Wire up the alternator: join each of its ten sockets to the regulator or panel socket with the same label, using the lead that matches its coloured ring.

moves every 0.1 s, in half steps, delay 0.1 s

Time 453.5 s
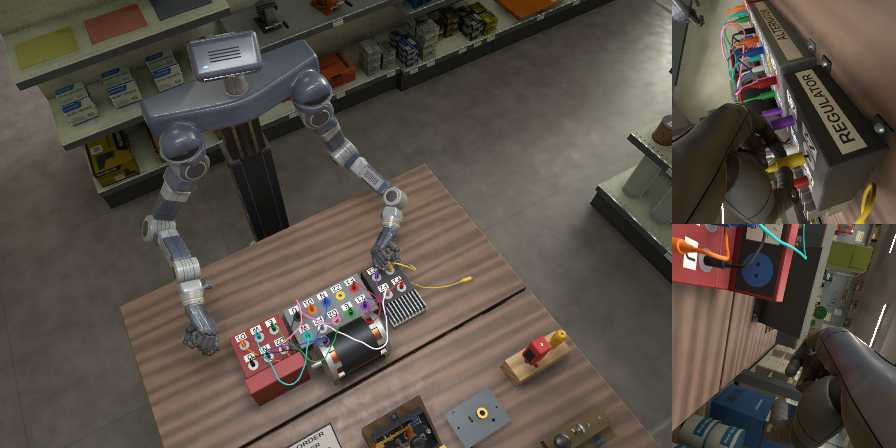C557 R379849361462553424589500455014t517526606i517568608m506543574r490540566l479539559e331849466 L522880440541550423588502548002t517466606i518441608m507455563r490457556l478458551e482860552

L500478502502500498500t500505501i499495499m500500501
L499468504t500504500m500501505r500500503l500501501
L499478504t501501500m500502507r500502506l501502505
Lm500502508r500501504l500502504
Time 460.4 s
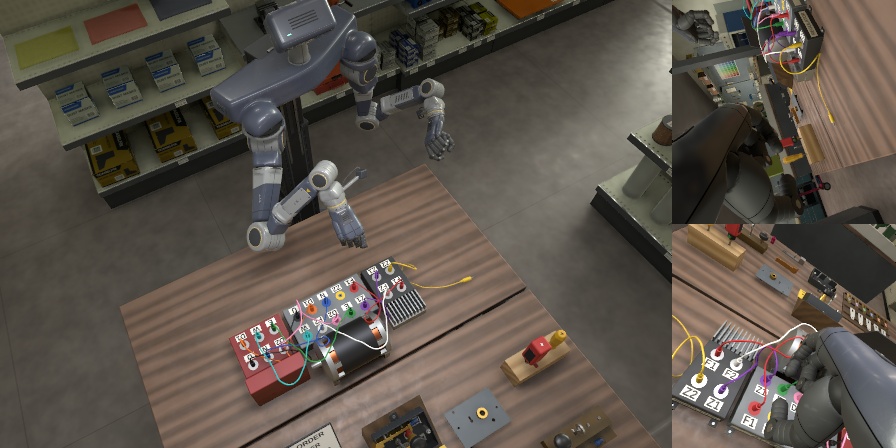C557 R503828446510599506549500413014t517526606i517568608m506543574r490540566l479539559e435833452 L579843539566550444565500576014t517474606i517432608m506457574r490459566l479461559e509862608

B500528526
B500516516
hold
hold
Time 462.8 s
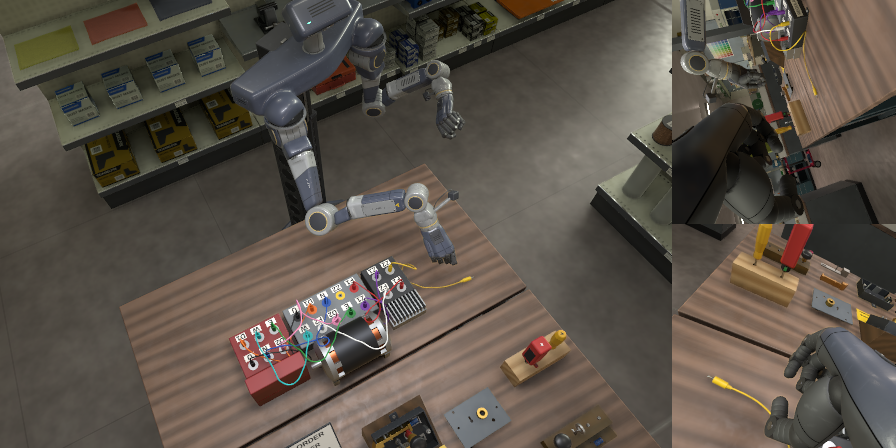C557 R568859438525596510536500407012t518528607i518566607m506543574r490540566l478539560e470833463 L586843555570550449559500580014t517474606i517432608m506457574r490459566l479461559e512862617

R533610487505506481500
R517608494505506481500e492534529
R508598497505504481500e487528524
R502578498504504485500
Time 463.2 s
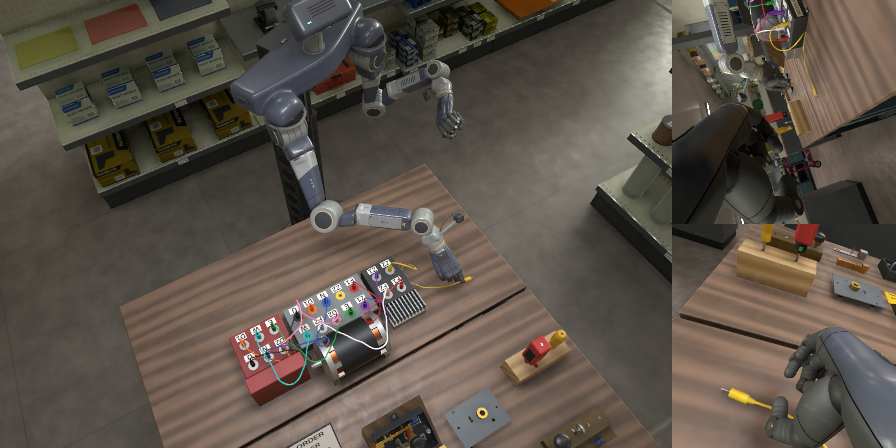C557 R575882435537592513533500405012t518528607i518566607m506543574r490540566l478539560e469840469 L586843555570550449559500580014t517474606i517432608m506457574r490459566l479461559e512862617

R500556500503502490500
R500528502
hold
R496500501
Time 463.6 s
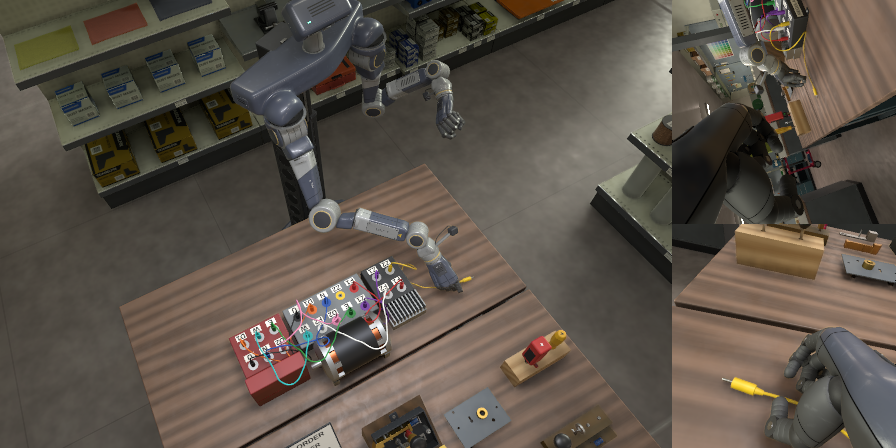C557 R576892435543589514532500405012t518528607i518566607m506543574r490540566l478539560e468842471 L586843555570550449559500580014t517474606i517432608m506457574r490459566l479461559e512862617

hold
hold
hold
R534502513500498498500t500502499i500499500
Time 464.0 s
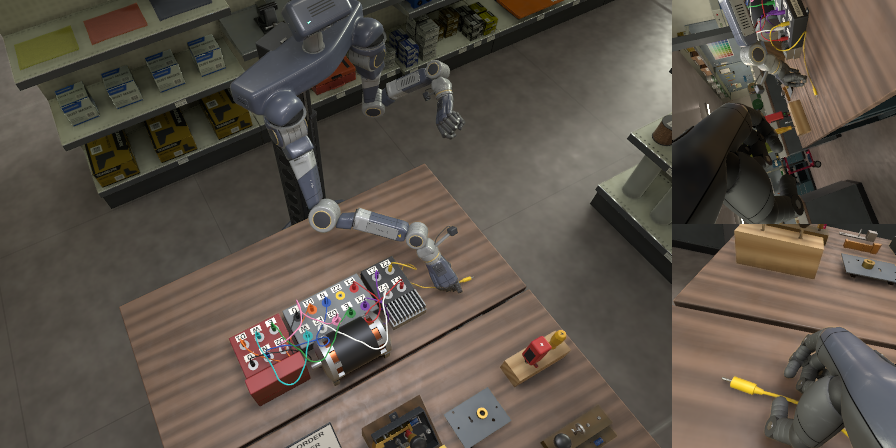C557 R576892435543589514532500405012t518528607i518566607m506543574r490540566l478539560e468842472 L586843555570550449559500580014t517474606i517432608m506457574r490459566l479461559e512862617

R562506524500496498500t500505498i500496499m500500498r500500498l501500498
R547516520t500502500i500499500m500501500r500500499l501500500
R515526508t500499501m500500501r500500501
R498528500500500500500t500498501r500500501l500500501
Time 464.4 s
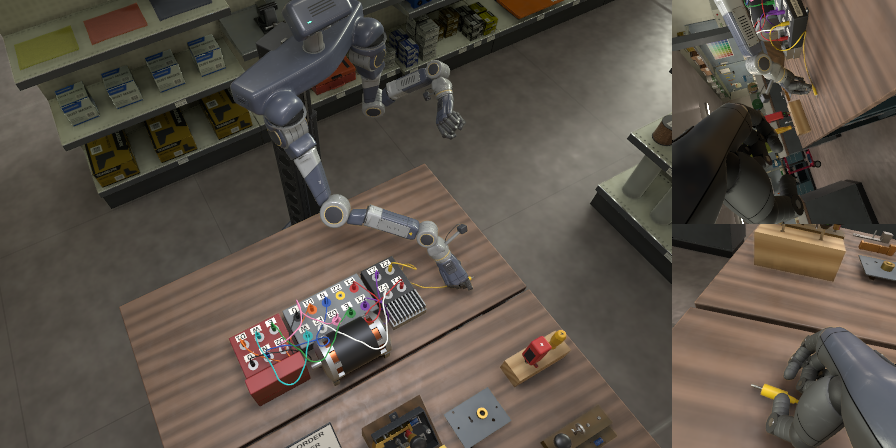C557 R585896438543589515533500406009t518531606i518565607m506543574r490540566l479539559e477839474 L587843555570550449559500580014t517474606i517432608m506457574r490459566l479461559e512862617

R494526501t500502500i500496500
R496518501t500504500
Rt500504500i500495500
R498500500t500503500i501495500
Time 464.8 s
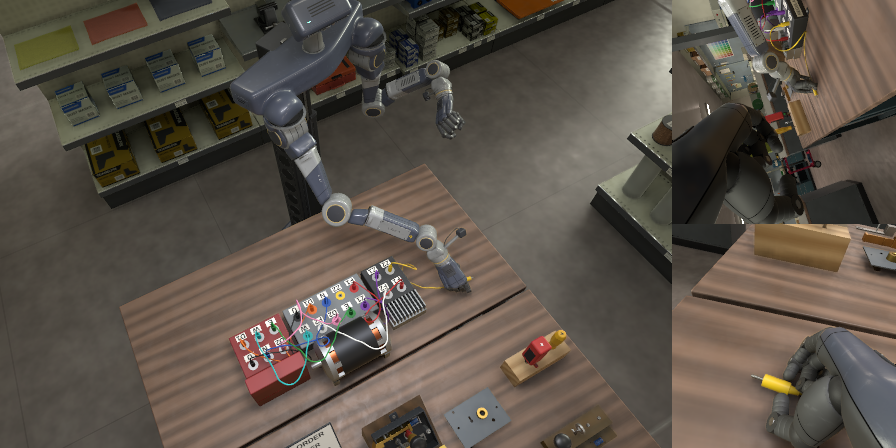C557 R585900438543589515534500406005t518533606i518561608m506543574r490540566l479539560e478839475 L586843555570550449559500580014t517474606i517432608m506457574r490459566l479461559e512862617

Ri501495500
Rt500499500i500499500
Rt500503498i500495498m500500499r500500499l500500499
Rt501509496i502491495m500500497r500500497l500500497
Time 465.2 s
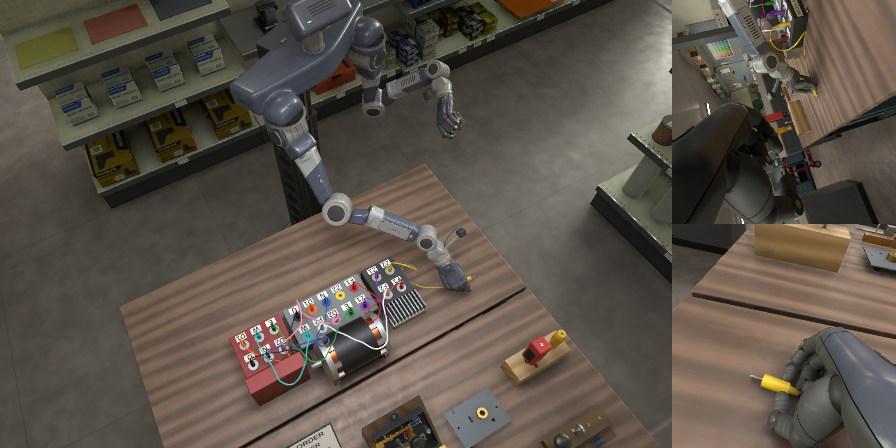C557 R585900438543589515533500406003t518533606i518559608m506543574r490540566l479539559e478839475 L586843555570550449559500580014t517474606i517432608m506457574r490459566l479461559e512862617

Rt501512494i502488493l501500497
Rt500508496i501492496m500500497r500500497
R498494500t500505498i501495498m500500497r500500497l501501498
R496476501m500500497l500500498
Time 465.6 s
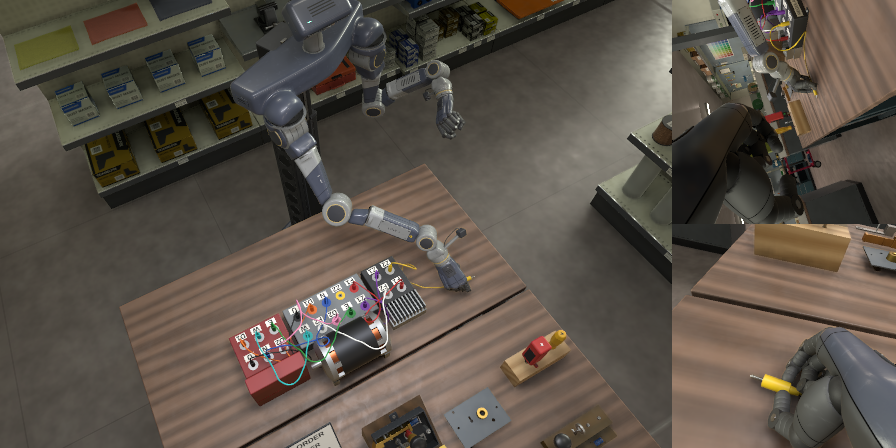C557 R585900438543589515533500406001t518534606i518557607m506543570r490540562l479540556e478839475 L586843555570550449559500580014t517474606i517432608m506457574r490459566l479461559e512862617

R492452503499502504500m500500497r500500497l500500498
R490428503496504515500m500500497r500500497l500500498e503480479
R490404503491508525500m500500497l500501498e523460475
R489382506487510538500t501507497i501493497m500500497r500501497l500501498e548438479
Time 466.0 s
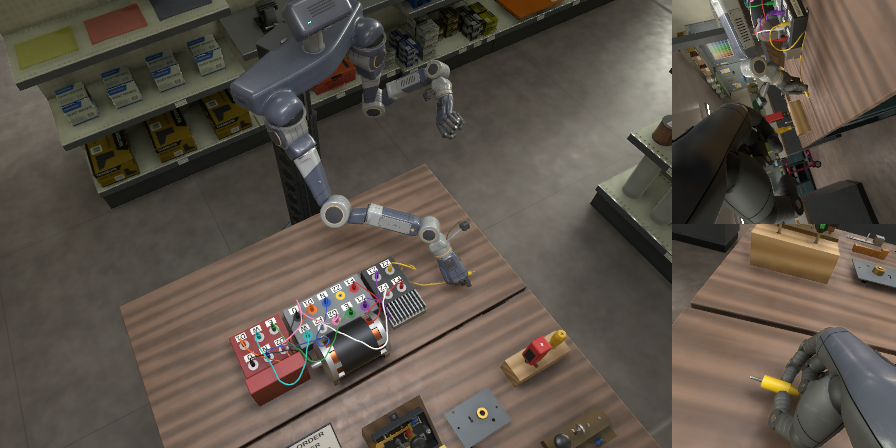C557 R583886438534593511530500405001t517534606i519557608m506543566r490540559l479540553e479835471 L586843555570550449559500580014t517474606i517432608m506457574r490459566l479461559e512862617

R481370507486508544500t501508496i501492496l500501498e558426484
R469370506487498540500t501510495i502491495m500501498e540432480
R458384504490482532500t501511494i502490494r500501499l500501499e508450471
R451406499494458517500t501512494i502489494
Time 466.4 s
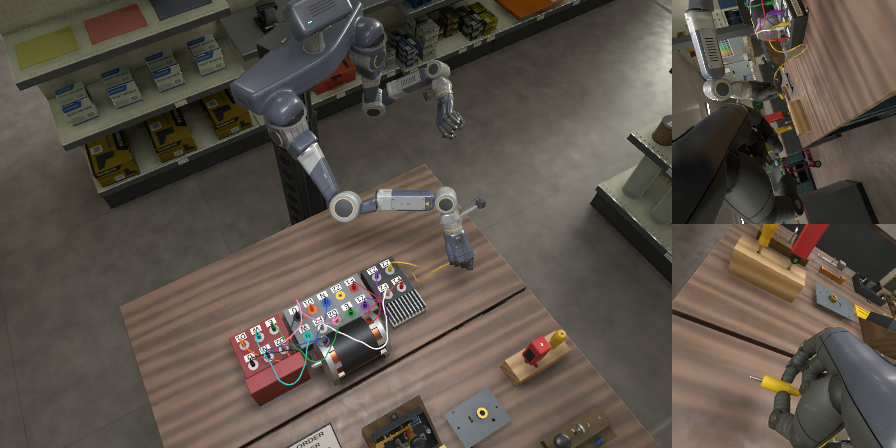C557 R576859439507600502532499405001t517534606i519557607m506544564r490541557l478541551e485823466 L587843555570550449559500580014t517474606i517432608m506457574r490459566l479461559e512862617

R449426499499440504500m500501499r499501499
R447438497500434500500r499501499
R447444497502434500500t502512494r500502499
R445446498502434498500e435496469
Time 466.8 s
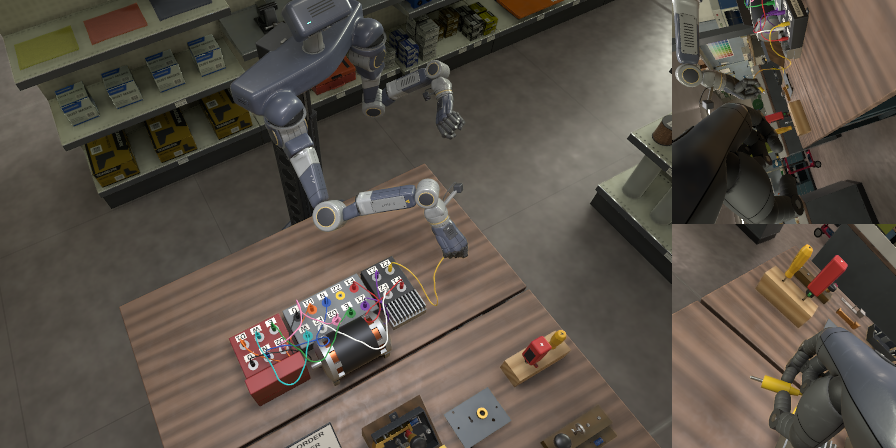C557 R565845438504600503571500430002t517535606i519557607m506545563r490542556l478542551e471824457 L586843555570550449559500580014t517474606i517432608m506457574r490459566l479461559e512862617

R443448498502434498500
R443448498502434498500
R441450498502434500500
R441448498502434500500
